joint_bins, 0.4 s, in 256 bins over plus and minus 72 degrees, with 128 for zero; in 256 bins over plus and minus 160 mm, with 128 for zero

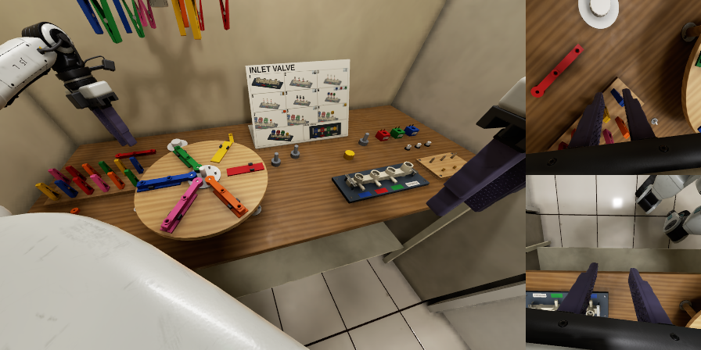R joints 131 35 -107 101 124 -92 27, 407 -144 233, 0 0 -100, -57 82 0, 50. L joints 104 85 -91 59 -84 107 -17, 350 639 117, 0 -22 -97, 11 -97 22, 30. Torso joints 324. Base. Head 28 46. Camera 141 38 445, 61 33 -72, 47 -88 0

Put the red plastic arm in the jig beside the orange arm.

128 128 128 128 128 128 128 99 125 107 112 100 112 114 48 60 128 128 128 128 128 128
